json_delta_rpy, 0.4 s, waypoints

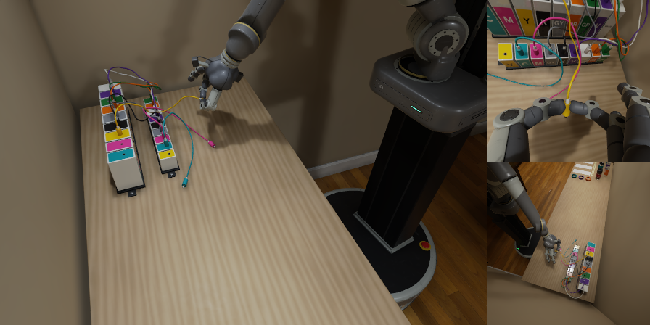R 561 -383 136, 40 -35 -84, -37 -91 20, 5, tips 0 -17 157, 30 96 176, 0 11 159, -30 95 176. Base. Camera 929 532 813, -35 -62 -70, -87 50 0

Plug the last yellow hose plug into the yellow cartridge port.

{"arm": {"position": {"x": 61.9, "y": 56.1, "z": 18.0}, "rotation": {"roll": -4.3, "pitch": -24.2, "yaw": -13.2}, "grip": 0.00, "thumb": {"thumb_x": 0.0, "thumb_y": 20.3, "thumb_z": -13.3}, "index": {"index_x": 0.0, "index_y": -0.3, "index_z": 0.1}, "middle": {"middle_x": 0.0, "middle_y": -31.1, "middle_z": -23.8}, "ring": {"ring_x": 0.0, "ring_y": -0.2, "ring_z": 0.1}}, "base": {"forward": 0.1, "left": 0.0, "turn_left": 0.0}}
